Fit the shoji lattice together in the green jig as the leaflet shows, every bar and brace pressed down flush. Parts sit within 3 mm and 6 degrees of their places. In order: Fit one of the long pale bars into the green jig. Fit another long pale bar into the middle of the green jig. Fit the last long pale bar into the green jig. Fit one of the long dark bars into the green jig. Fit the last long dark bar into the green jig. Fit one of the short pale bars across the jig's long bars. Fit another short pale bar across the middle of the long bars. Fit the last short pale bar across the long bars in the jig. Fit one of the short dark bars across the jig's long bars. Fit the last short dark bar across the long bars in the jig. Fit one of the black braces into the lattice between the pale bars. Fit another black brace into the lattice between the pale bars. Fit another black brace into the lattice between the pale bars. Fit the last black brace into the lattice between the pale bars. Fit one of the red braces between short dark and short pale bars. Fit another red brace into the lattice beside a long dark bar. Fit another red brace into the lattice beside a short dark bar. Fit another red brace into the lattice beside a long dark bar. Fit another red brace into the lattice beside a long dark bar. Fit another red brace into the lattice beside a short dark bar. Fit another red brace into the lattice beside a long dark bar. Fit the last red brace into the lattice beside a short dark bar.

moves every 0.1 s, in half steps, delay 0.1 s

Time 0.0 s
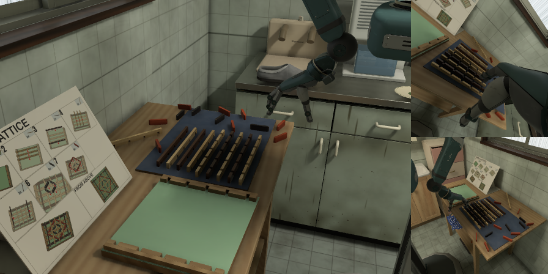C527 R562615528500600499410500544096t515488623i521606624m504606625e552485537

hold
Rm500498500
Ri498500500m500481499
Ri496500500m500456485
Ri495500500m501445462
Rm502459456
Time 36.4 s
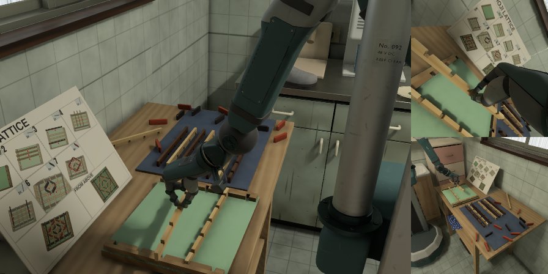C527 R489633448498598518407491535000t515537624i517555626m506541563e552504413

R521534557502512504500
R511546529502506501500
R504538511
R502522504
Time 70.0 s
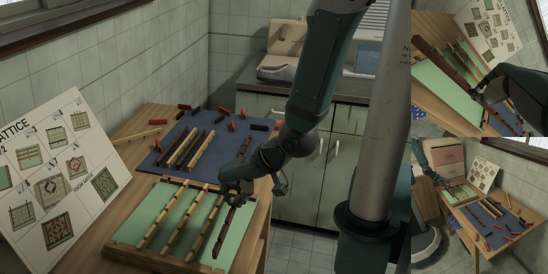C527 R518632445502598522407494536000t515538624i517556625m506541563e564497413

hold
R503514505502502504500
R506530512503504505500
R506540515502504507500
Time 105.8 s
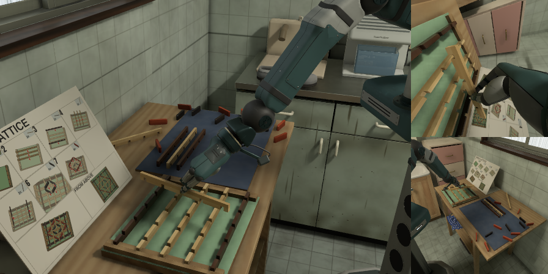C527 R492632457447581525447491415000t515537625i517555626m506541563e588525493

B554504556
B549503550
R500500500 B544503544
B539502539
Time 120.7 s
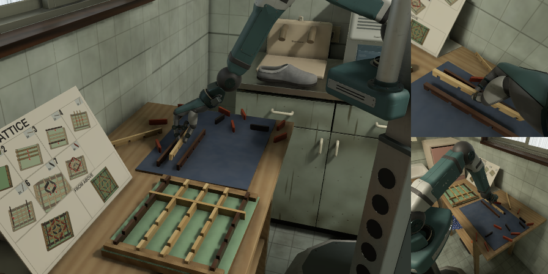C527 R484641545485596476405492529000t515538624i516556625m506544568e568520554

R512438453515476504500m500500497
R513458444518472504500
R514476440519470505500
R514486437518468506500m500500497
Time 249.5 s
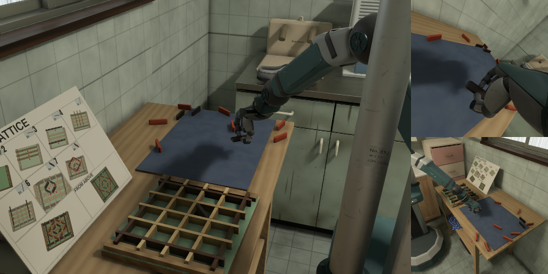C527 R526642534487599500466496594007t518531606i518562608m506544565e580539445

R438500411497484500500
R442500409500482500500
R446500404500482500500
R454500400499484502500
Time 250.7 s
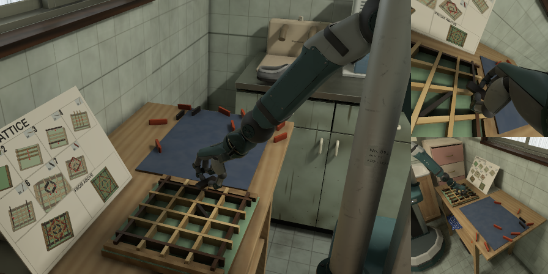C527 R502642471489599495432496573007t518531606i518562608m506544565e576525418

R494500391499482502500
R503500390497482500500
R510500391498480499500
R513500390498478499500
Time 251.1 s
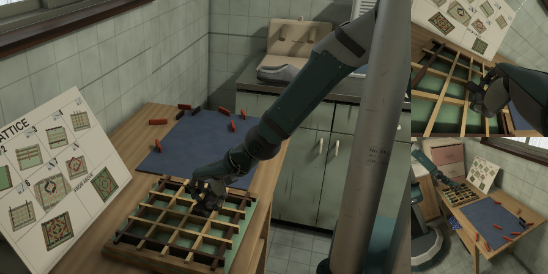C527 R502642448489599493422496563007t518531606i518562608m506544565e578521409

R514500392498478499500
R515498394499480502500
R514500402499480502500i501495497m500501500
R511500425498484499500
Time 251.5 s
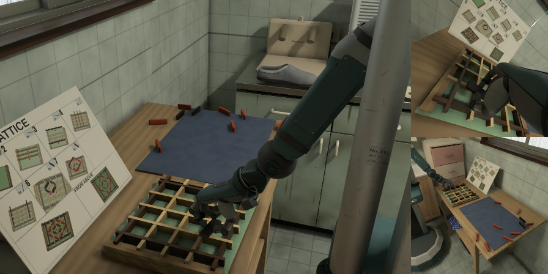C527 R505642429490599492414496551007t518531606i518562608m506544565e582518403

R505500448498488499500
R501500473
hold
hold
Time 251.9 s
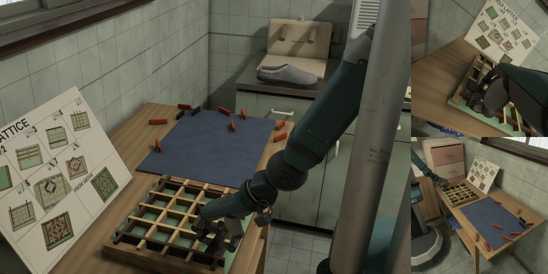C527 R507642418491599491410496544007t518531606i518562608m506545565e584517399

hold
hold
hold
B502500500
B508500501
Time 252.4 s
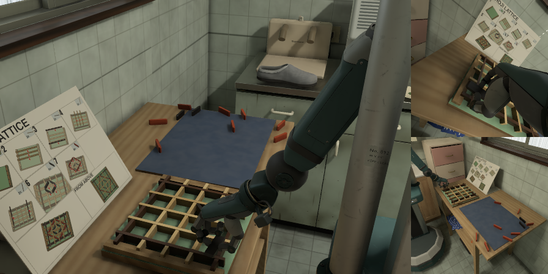C527 R507642417491599491410496544007t518531606i518562608m506545565e584517399

B517500503
B526500505
B534500506
B541500507
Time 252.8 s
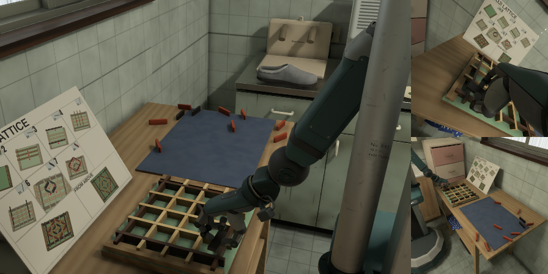C527 R509642424492599491410496543007t518531606i518562608m506545565e587517409

B548500509
B555501510
B561501511
B564501510
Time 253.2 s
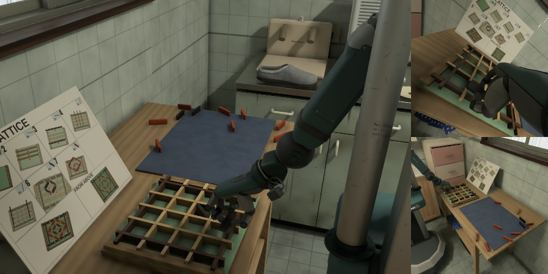C527 R515642439492599490409496541007t518531606i518562608m506545565e593517423

B567501511
B570501512
B570501511
B570501511
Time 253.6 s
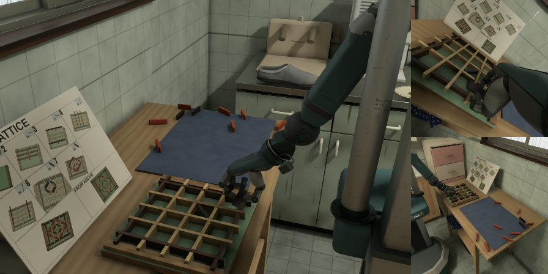C527 R524642463492599490407496537007t518531606i518562608m506545565e602517450

B569501512
B566501511
B563501510
B558500509
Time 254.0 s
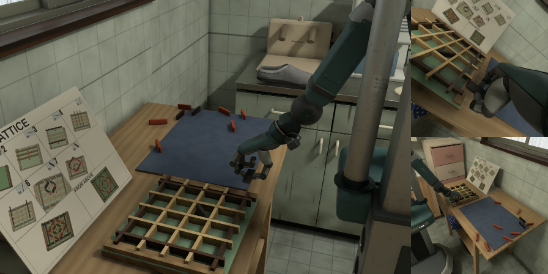C527 R531642487492599490406496534007t518531606i518562608m506545565e610517477

B552500508
B546500509
B538500508
B530500506
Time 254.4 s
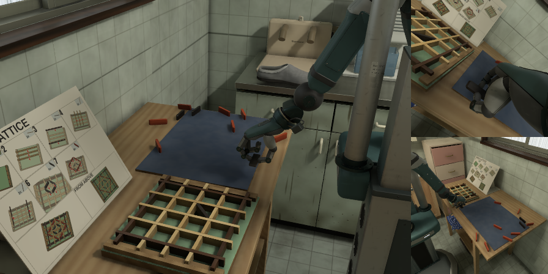C527 R537642509493599489405496531007t518531606i518562608m506545565e616517503

B521500504
B513500502
hold
hold
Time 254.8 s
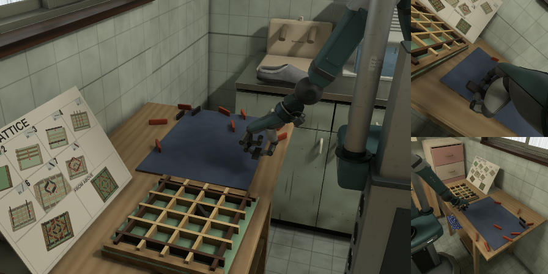C527 R539642516493599489405496530007t518531606i518562608m506545565e618517509

hold
hold
hold
hold
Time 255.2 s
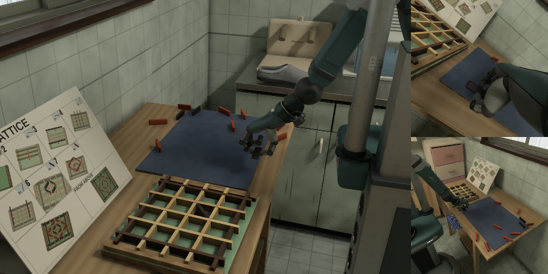C527 R539642516493599489405496530007t518531606i518562608m506545565e618517509

hold
R500518500
R502538501500500503500
R502550501501502506500
R502552501
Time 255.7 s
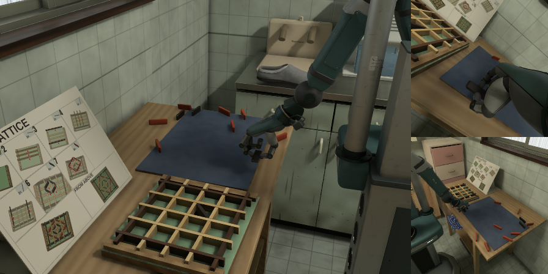C527 R539646516492599490405496530007t518531606i518562608m506545565e614519509

R503544500500500503500
R500530500500500503500
R500518500
R500510500
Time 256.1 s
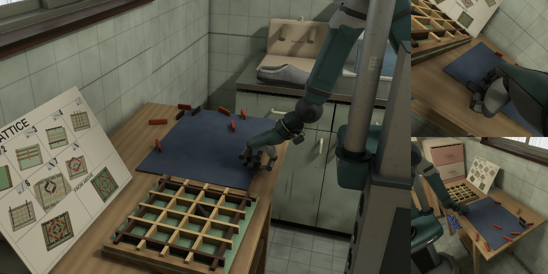C527 R539655516490599490405493531007t518531606i518562608m506545565e604523511

hold
hold
hold
Rt500501500i501498499
Rt499500500i500499500
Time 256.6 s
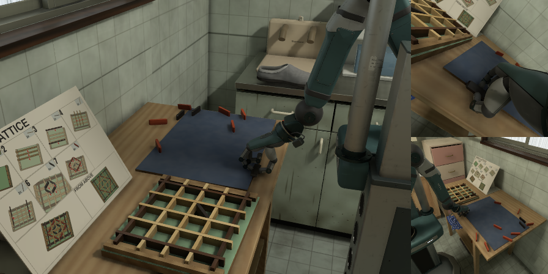C527 R539657516489599490405493531007t518531606i518562608m506545565e602524511

Rt500498500i500502500
Rt500495500i499504500
Rt500494501i499506499m500499502
Rt499496500i499505500m500499505
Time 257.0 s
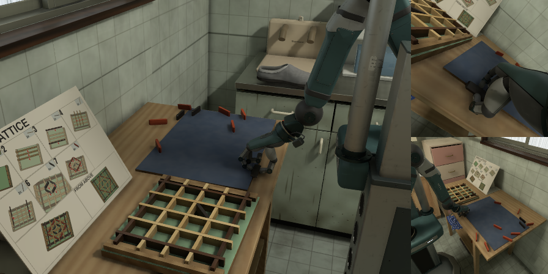C527 R539657516489599490405493531012t518528606i518565608m506545565e602524511

Rm500500506
Rm500500506
Rm500500505
hold
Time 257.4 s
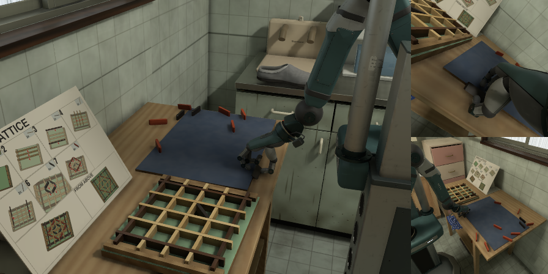C527 R539657516489599490405493531016t517525606i517569608m506544573e602524511

hold
hold
R503500500500500503500
R507500498501500508500
R507502498503498512500
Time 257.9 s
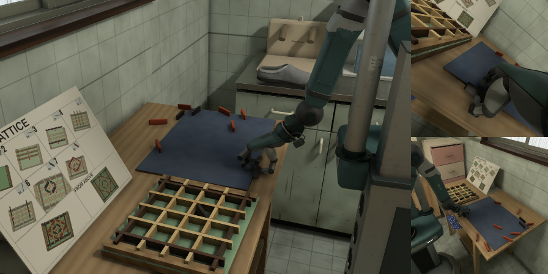C527 R540657515487599490405490531016t517525606i517569608m506544574e602524511

R504502498503498515500
R497502500502500514500
R493502502501500508500
R490502503
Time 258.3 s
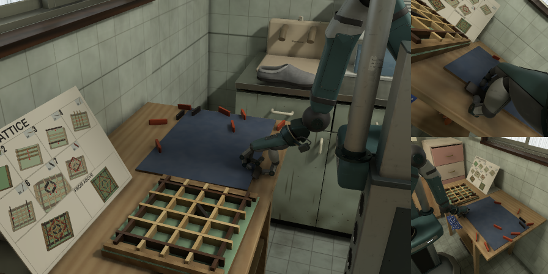C527 R539657516478597492407481530016t517525606i517569608m506544574e599526511

R489500504
R492500504
hold
hold
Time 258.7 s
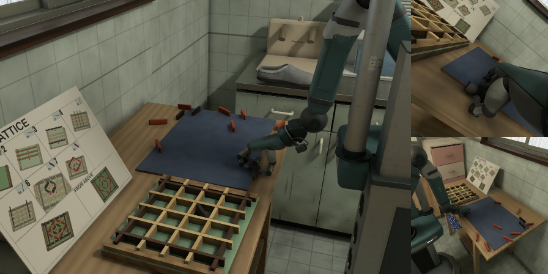C527 R537657516478597492407481530016t517525606i517569608m506544574e599527512

R500498500500500500500
hold
R500500500
hold
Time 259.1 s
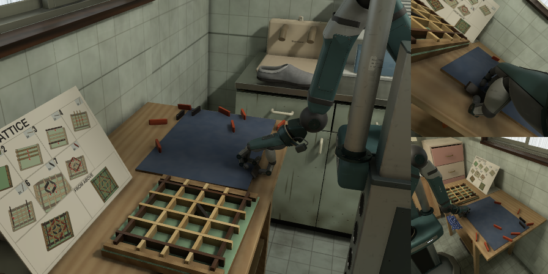C527 R537657516478597492407481530016t517525606i517569608m506544574e599527512

R503500500t501505500i501495500
R506500499
R507500498i501495500
R507500498499500504500i500495500
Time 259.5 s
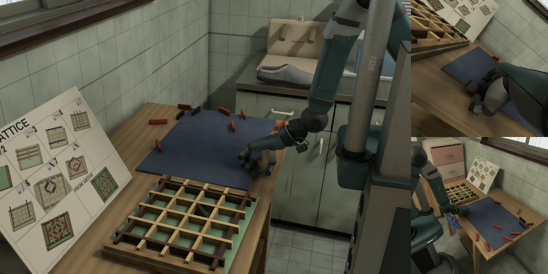C527 R538657516478597492407481530011t518529607i518565608m506544574e599527512

R504500498501500506500t500501500i500495500
Rt500502500i500495500
R501500498t500499499i500499499
Rt500502498i500498498m500500498
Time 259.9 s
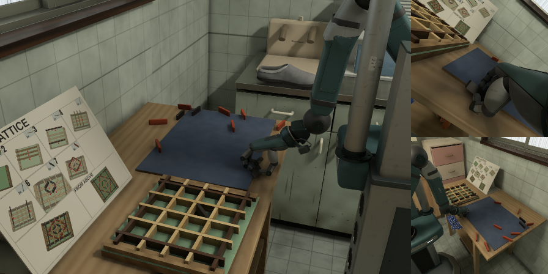C527 R538657516475597492407479530007t518530607i518560608m506544574e598527512

Rt500504498i501496498m500500497
Rm500500497
Rm500500497
Ri500498500m500500497
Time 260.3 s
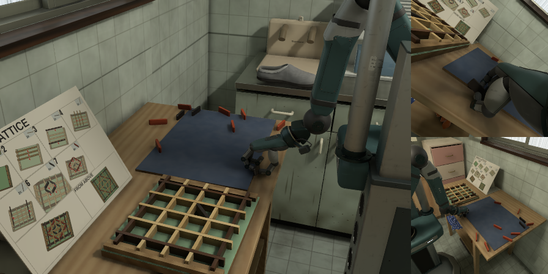C527 R539657516475597492407479530003t518532605i519557606m506544570e598527512

Rt500502500i500498500m500500497
Rt500502500i500498500m500500497
Rt500502500i500498500m500500497
Rt500503499i500497499
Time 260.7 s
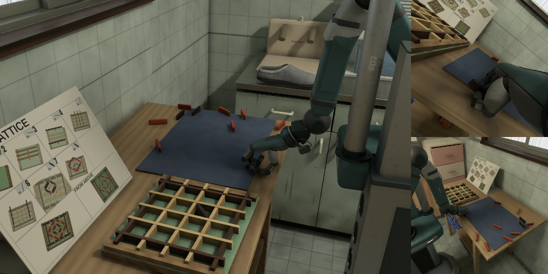C527 R539657516475597492407479530000t518535605i519555607m506544566e598527512

Rm500501498
hold
Rt500503499
Ri500497499
hold
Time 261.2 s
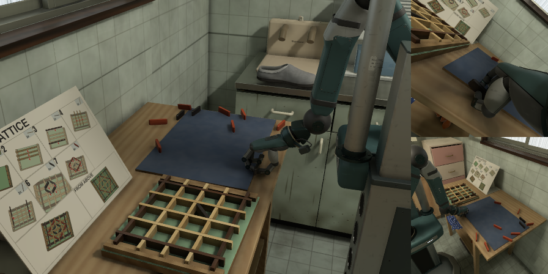C527 R539657516475597492407479530000t518535606i519555607m506545564e598527512

R503500500
R510500497500500497500
R514498496499500494500
R514498496498500493500
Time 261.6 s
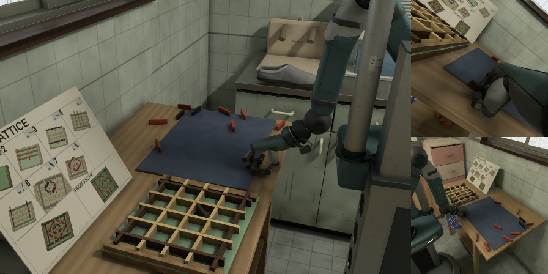C527 R539657515476597492407479530000t517535606i519554607m506545564e599527512

R510498497
hold
hold
hold
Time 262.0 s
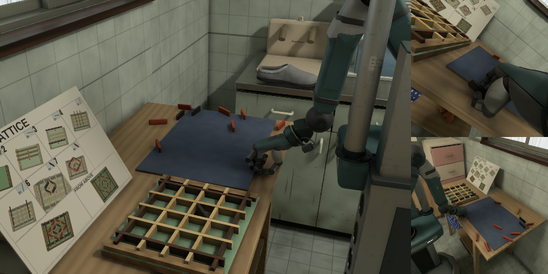C527 R542657515479597491406482530000t517535606i519554607m506545564e600525511

Rt500502500i500498500
Rt501500500i500499500
Rt500498500i500502500
Rt500496500i500504499
Rt499491501i498511499m500500502
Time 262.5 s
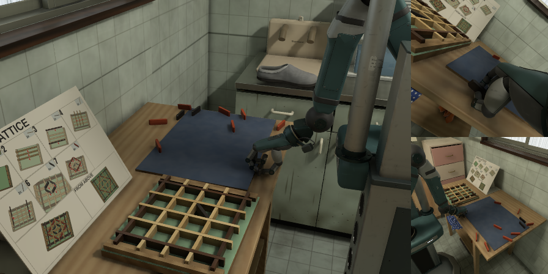C527 R542657515479597491406482530001t518534606i519556607m506545564e600525511

Rt500493501i499510500m500499505
Rt500497500m500499507
Rm500499507
hold
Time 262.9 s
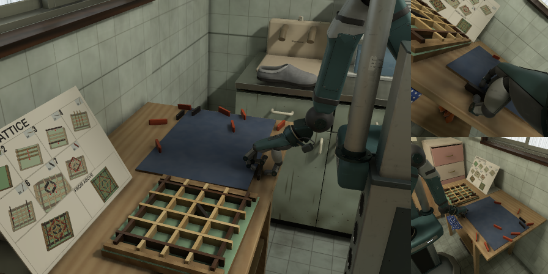C527 R542657515479597491406482530013t517527607i518566607m506544570e600525511

Rt500501500m500500503
hold
R500498500
R500494500
R500490500
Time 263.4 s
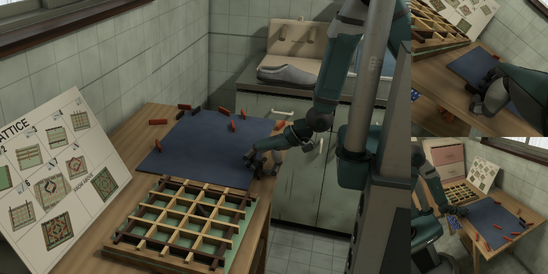C527 R541657515479597491406482530012t517528607i518566607m506543574e601525511

R498480499
R497478500
hold
R500496500
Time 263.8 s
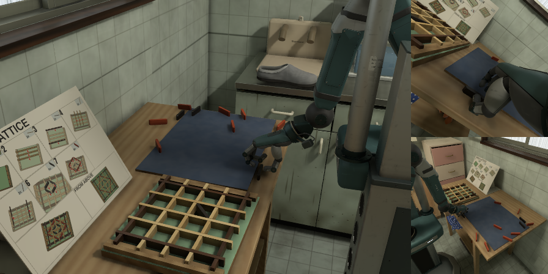C527 R541653515479597491406482530012t517528607i518566607m506543574e604523510

hold
hold
hold
hold
